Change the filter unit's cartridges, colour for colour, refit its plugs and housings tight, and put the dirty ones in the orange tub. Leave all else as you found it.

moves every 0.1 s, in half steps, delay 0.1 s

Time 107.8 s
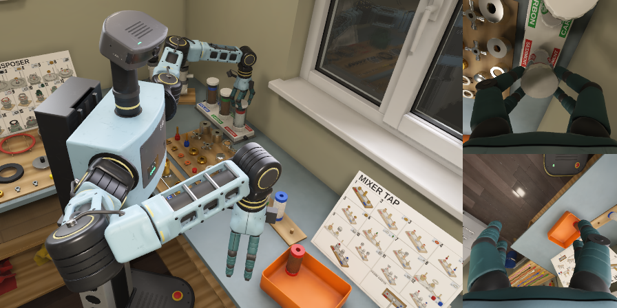C538 R522660378500600500517500599112t519434631i519566631m481566631r481434631e457620340 L530718617500600500568500573042t519528630i519470631m481470631r481528630e462649584

L499496496500498500500t500503500i500497500m500497500r500503500e498508500
L497496496500460500500t500504500i500495500m500495500r500505500
L497498496500420500500t499508500i500493500m500493500r500508500
L498498498500388500500t499508501i500493500
L498498498500368500500t499505501i500496500
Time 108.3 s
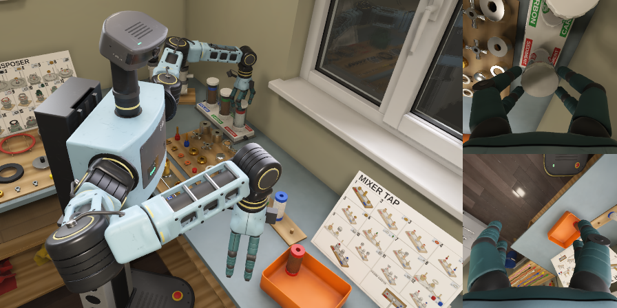C538 R522660378500600500517500599112t519434631i519566631m481566631r481434631e457620340 L531718617500600500557500582055t519535630i519464631m481464631r481535631e462650584

L498498498500358500500i500499500m500499500
L498498498500354500500t500499500
L498498498500354500500
L498498498500354500500
L498498498500354500500e500506502
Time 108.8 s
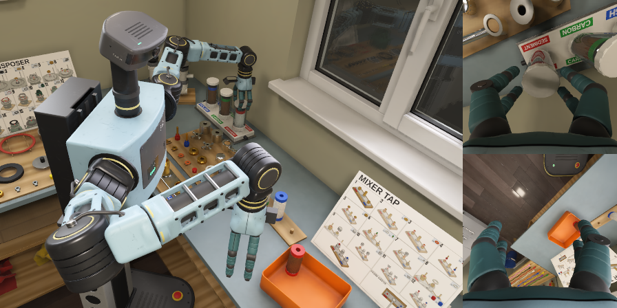C538 R522660378500600500517500599112t519434631i519566631m481566631r481434631e457620340 L531718617500600500465500594061t519538631i519462631m481462631r481538631e462649584

L498498498500352500500
L498498498500352500500
L498498498500352500500
L498498498500354500500
L498498498500354498500
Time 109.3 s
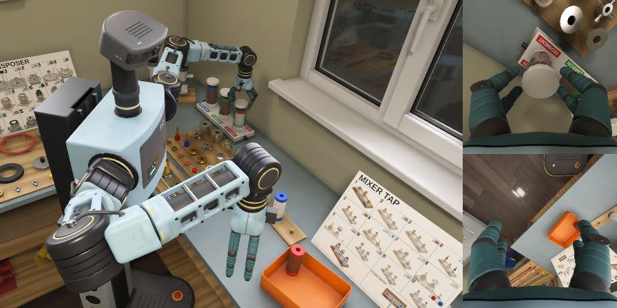C538 R522660378500600500517500599112t519434631i519566631m481566631r481434631e457620340 L530718617500600500402500521060t519538631i519462631m481462631r481538631e462649584

L498498498500354498500
L498498498500354498500
L498498498498354500500
L498498498498352500500e502506502
L498498498500352500500
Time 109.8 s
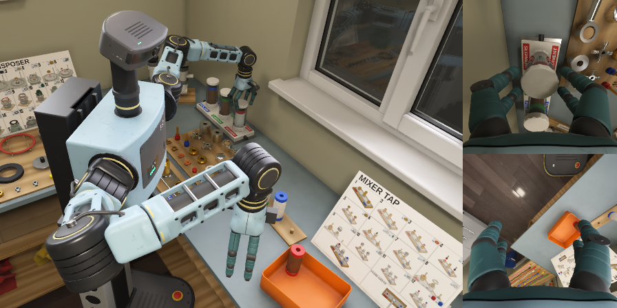C538 R522660378500600500517500599112t519434631i519566631m481566631r481434631e457620340 L530718617500600500422500437060t519538631i519462631m481462631r481538631e462648584

L498498498500354500500
L498498498500354500500
L498498498500354500500
L498498498500356500500
L498498498500370500500
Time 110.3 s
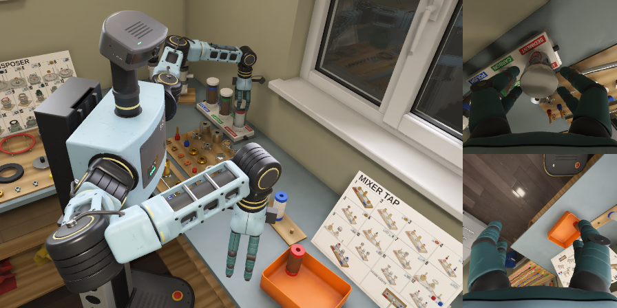C538 R522660378500600500517500599112t519434631i519566631m481566631r481434631e457620340 L531718617500600500520500402060t519538631i519462631m481462631r481538631e462649584

L498498498500392500500t500494500i500506500m500506500r500494500
L498498498500428500500t500488500i500512500m500512500r500488500
Lt500488500i500512500m500512500r500488500
L498498498500486500500t500493500i500508500m500508500
Lt500496499i500509498m500509498r500493499
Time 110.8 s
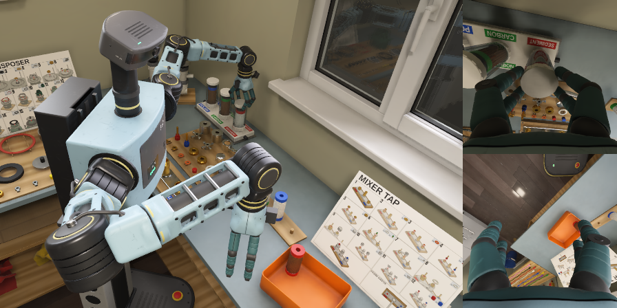C538 R522660378500600500517500599112t519434631i519566631m481566631r481434631e457620340 L530718617500600500571500430045t519530631i519468631m481468631r481530631e462648584

Lt500487496i500523493m500523493r500480494
L498498498t500478492i500535486m500536486r500468488
hold
Lr500469488
hold
hold
L499494496
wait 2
L499494496500516498500
L499494496500536498500
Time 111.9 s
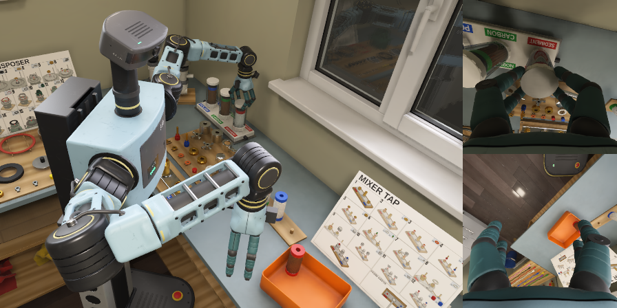C538 R522660378500600500517500599112t519434631i519566631m481566631r481434631e457620340 L530718617500600500571500430042t519528630i519470631m481470631r481528630e463648584

L499494496500570498500
L499494496502600498500
L499494496502624498500e496506501
L499494496500634498500
L499494496500638500500
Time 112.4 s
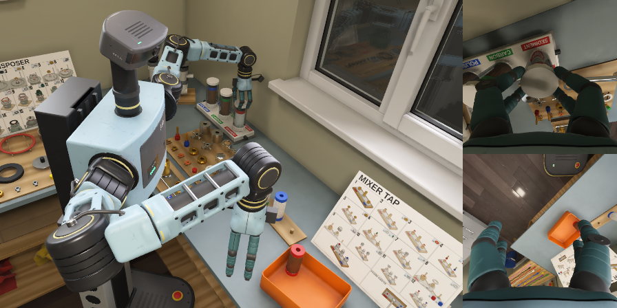C538 R522660378500600500517500599112t519434631i519566631m481566631r481434631e457620340 L530718617500600500524500403042t519528630i519470631m481470631r481528630e462648584

L499494496500640500500
L499494496500640498500
L499494496500642498500
L501494496500642498500
L501494496500640498500
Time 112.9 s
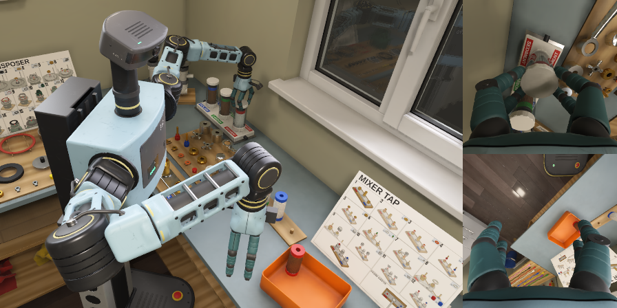C538 R522660378500600500517500599112t519434631i519566631m481566631r481434631e457620340 L530718617500600500435500424042t519528630i519470631m481470631r481528630e462648584

L501494494500640500500e498508500
L501494494500640500500
L501494494500642500500
L501496494500642498500
L501494494500640498500
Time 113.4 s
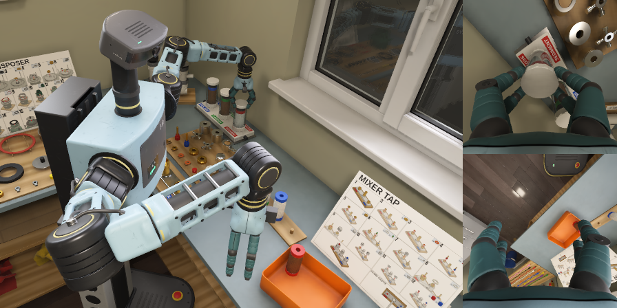C538 R522660379500600500517500599112t519434631i519566631m481566631r481434631e457620340 L530718617500600500400500498042t519528630i519471631m481471631r481528630e462649584

L501494494500636498500
L501494494500616500500
L499494494500594500500
L499494494500570500500
L499494494500554500500
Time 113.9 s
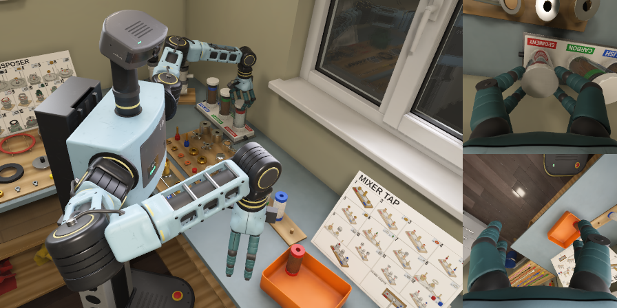C538 R522660378500600500517500599112t519434631i519566631m481566631r481434631e457620340 L530719617500600500436500577042t519529630i519471631m481471631r481529630e462649584

L499494494500544500500
L499494494500540500500
L499494494500538500500
L499494494500538500500i501532487m501532487r501468487
L499494494500536500500
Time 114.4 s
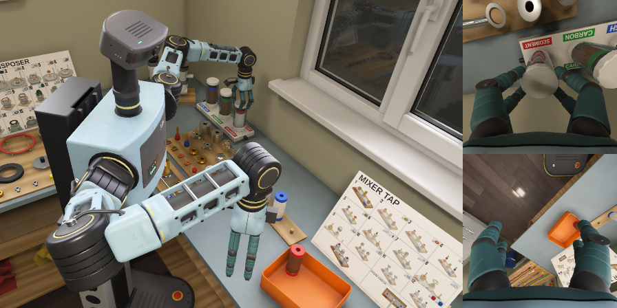C538 R522660378500600500517500599112t519434631i519566631m481566631r481434631e457620340 L530719617500600500459500591042t519529630i519471631m481471631r481529630e462649584

L499494494500538500500
L499494494500538500500
L499494494498538500500
L499494494498538500500
L499494494500538500500e498508500
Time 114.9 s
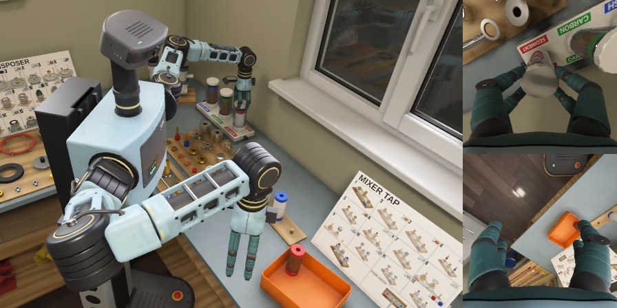C538 R522660378500600500517500599112t519434631i519566631m481566631r481434631e457620340 L530719617500600500485500599042t519529630i519471631m481471631r481529630e462649584

L499494494500538500500i501532487m501532487r501468487
L499494494500538500500i501532487m501532487r501468487
L499494494500538500500i501532487m501532487r501468487
L499494494500538500500i501532487m501532487r501468487
L499494494500532500500i501532487m501532487r501468487
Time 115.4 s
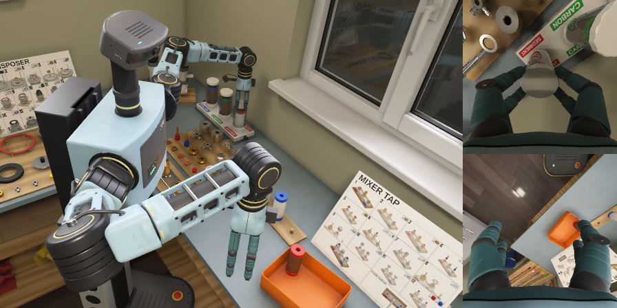C538 R522660378500600500517500599112t519434631i519566631m481566631r481434631e457620340 L530719617500600500509500600042t520529630i519471631m481472631r481529630e462650584

L499494494500526500500i501532487m501532487r501468487
L499494494500520500500i501532487m501532487r501468487
L499494494500518500500i501532487m501532487r501468487
L499494494500516500500i501532487m501532487r501468487
L499494494500516500500i502533488m502532488r501467487
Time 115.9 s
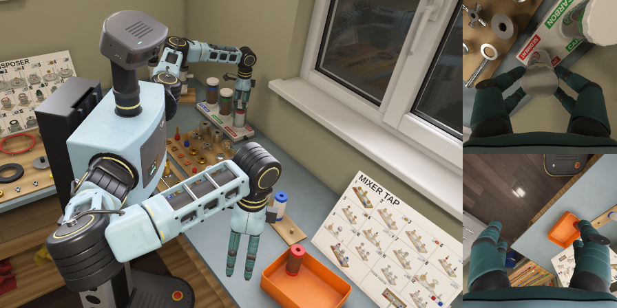C538 R522660378500600500517500599112t519434631i519566631m481566631r481434631e457620340 L530719617500600500522500597042t520528630i519471631m481472631r481529630e462650584

L497496496500498500500i502533488m502531488r502467487
Li502533488m502531488r502467487
Li502533488m502531488r502467487
Lt498479494i502532488m502531488r502467487
Li502532488m502531488r502467487
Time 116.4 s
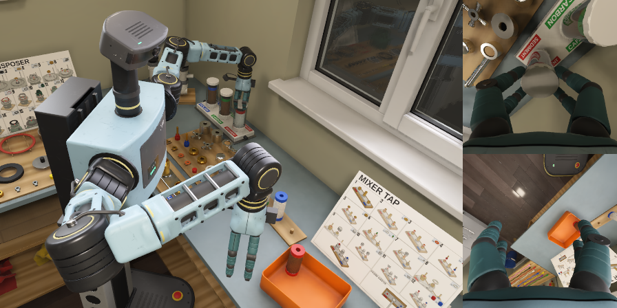C538 R522660378500600500517500599112t519434631i519566631m481566631r481434631e457620340 L530719617500600500521500598042t520529630i519471631m481472631r481529630e462649584

L497496496500506500500i502532488m502531488r502467487
L497496496500512500500i502532488m502531488r502467487
L497496496500516500500i502532488m502531488r502467487
Li502532488m502531488r502467487
Li502533488m502531488r502467487
Li502533488m502531488r502467487
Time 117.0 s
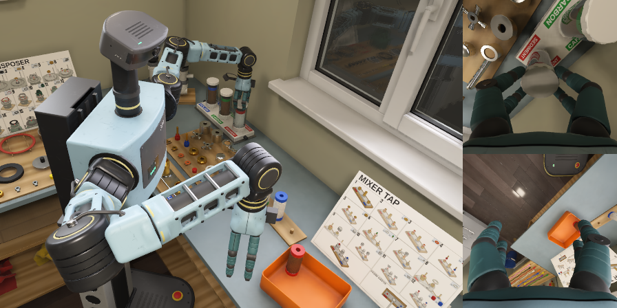C538 R522660378500600500517500599112t519434631i519566631m481566631r481434631e457620340 L530719617500600500524500597042t520528630i519471631m481472631r481529630e462649584

Li502533488m502531488r502467487
Li502533487m502531488r502467487
Li502533487m502531488r502467487
Lt499487497i502521494m502520494r502479494
L497494496t500498499i500504499m500503499r500496499
Lt500502500i500498500m500498500r500502500
L498492498t500504500i500496500m500496500r500503500
L498486498t499508500i500493500m500491500r500507500
L498476498t499512500i500489500m500487500r500511500
L496460501t498510500i500492500r500509500
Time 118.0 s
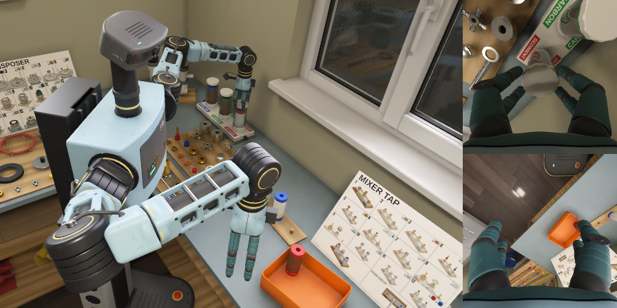C538 R522660378500600500517500599112t519434631i519566631m481566631r481434631e457620340 L530718617500600500527500596051t520533630i519467631m481468631r481533631e462649584

L493440505500502500500t499504500m500494500r500505500
L485426519500504500500m500499500
L465430544500506500500
L447446570500508500500t500497500i500503500m500504500r500496500
L434468588500510500500t500493500i500510500m500510500r500490500
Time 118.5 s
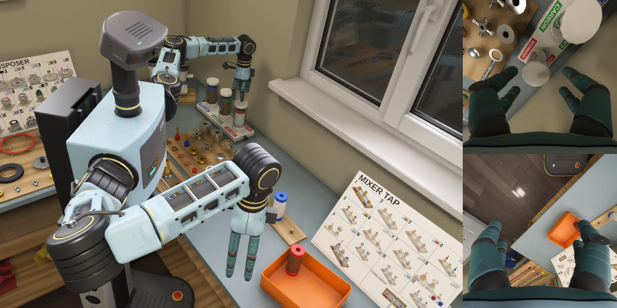C538 R522660378500600500517500599112t519434631i519566631m481566631r481434631e457620340 L528706621500600500530500595066t519541630i519459631m481459631r481541631e460648584

L429488593500510500500t500497500i500503500m500503500r500497500
L432506589500510500500t500500501i500499500m500499500r500501500
L444520574
L462530549502506502500
L478530528
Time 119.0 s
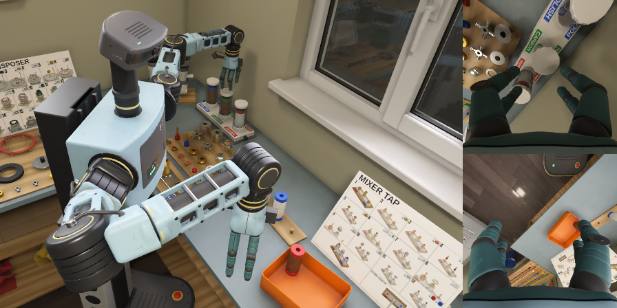C538 R522660378500600500517500599112t519434631i519566631m481566631r481434631e457620340 L516706638500600499536501593061t519539631i519462631m481462631r481538631e460648584

L490520510
L494508503502500500500
hold
hold
hold
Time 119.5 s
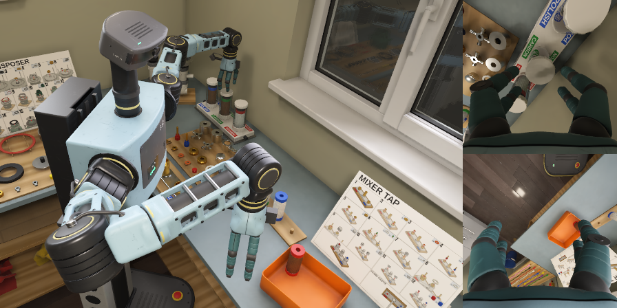C538 R522660378500600500517500599112t519434631i519566631m481566631r481434631e457620340 L514709640500600500537500593062t519539631i519461631m481461631r481539631e462649584

hold
hold
L498500498
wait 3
L498512498
L498524498
L498534498
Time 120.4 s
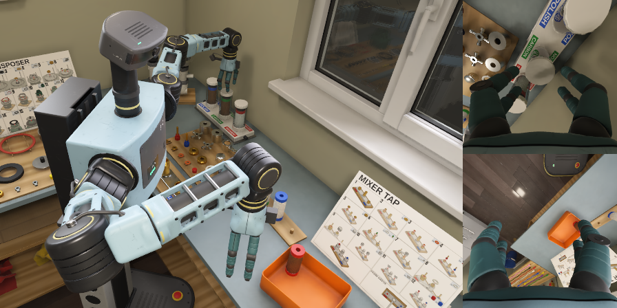C538 R522660378500600500517500599112t519434631i519566631m481566631r481434631e457620340 L514710640500600500536500593062t519539631i519461631m481461631r481539631e462649584

L498538500
L498536500
L498532498
L496520499
hold
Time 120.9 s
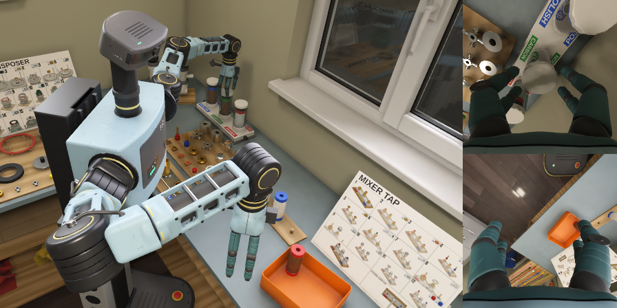C538 R522660378500600500517500599112t519434631i519566631m481566631r481434631e457620340 L514717640500600500536500593062t519539631i519461631m481461631r481539631e463650584

L498502498
Lt500494499i500506500m500506500r500494500
Lt500488499i500512500m500512500r500488500
Lt500488500i500512500m500512500r500488500
Lt500489500i500511500m500512500r500488500
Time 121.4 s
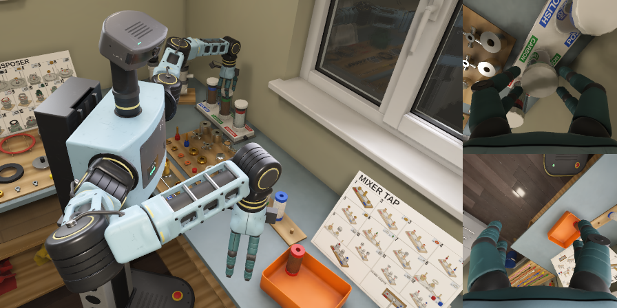C538 R522660378500600500517500599112t519434631i519566631m481566631r481434631e457620340 L514718640500600500536500593052t519534631i519465631m481465631r481535631e463650584

Lt500496499i500508499m500507499r500493499
Lt500487496i500522494m500521494r500480494
Lt500478492i500535486m500533487r500467487
Lt500477493i500535486m500534487r500466487
L498498498500498500500r500467487
L498498498500492500500
L498498498500484500500
L498498498500472500500
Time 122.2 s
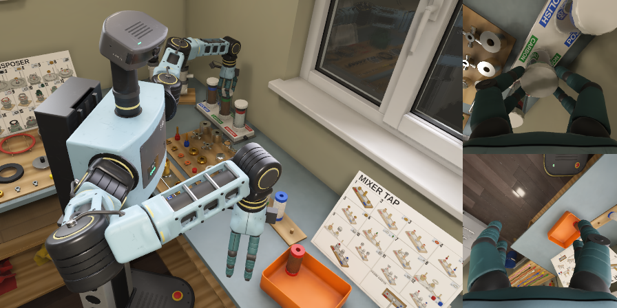C538 R522660378500600500517500599112t519434631i519566631m481566631r481434631e457620340 L514719640500600500536500593043t520529630i519470631m481471631r481529631e463650584

L498498498500464500500
L498498498500458500500
L498498498500456500500
L497498496500466500500
hold
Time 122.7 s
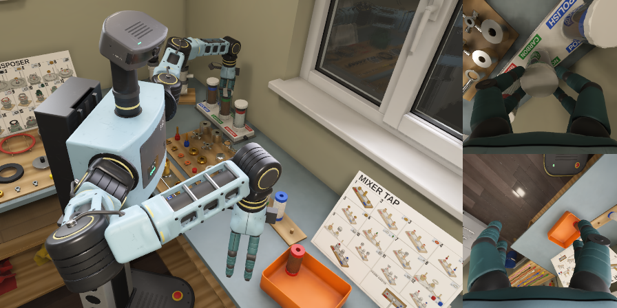C538 R522660378500600500517500599112t519434631i519566631m481566631r481434631e457620340 L514718640500600500515500599043t519529630i519470631m481471631r481528631e463650584

hold
hold
hold
hold
L498498498500484500500
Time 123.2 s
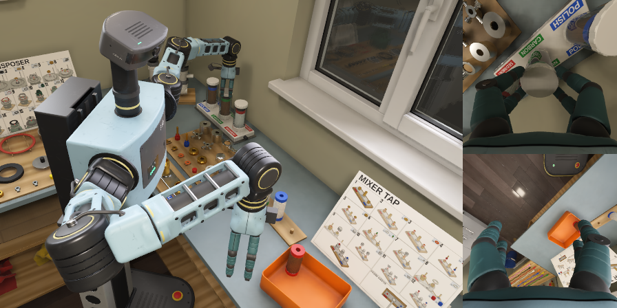C538 R522660378500600500517500599112t519434631i519566631m481566631r481434631e457620340 L514718640500600500507500600043t520529630i519470631m481471631r481529631e463650584

L498498498500462500500
L498496498500426500500
L497496496500392500500e496504501
L497496496500370500500
L497496496500358500500
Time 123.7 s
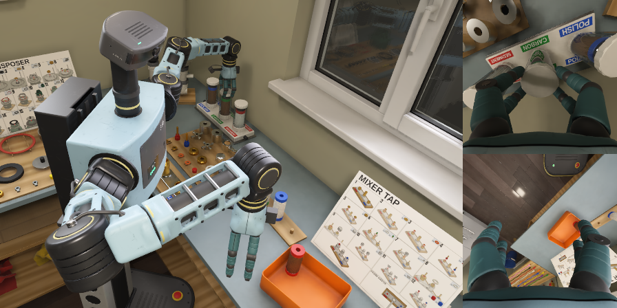C538 R522660378500600500517500599112t519434631i519566631m481566631r481434631e457620340 L514718641500600500475500597043t520529630i519470631m481471631r481529631e463650584

L497496496500356500500
L497496496500354500500
L497496496500354500500
L497496496500354500500
L497496496500354500500
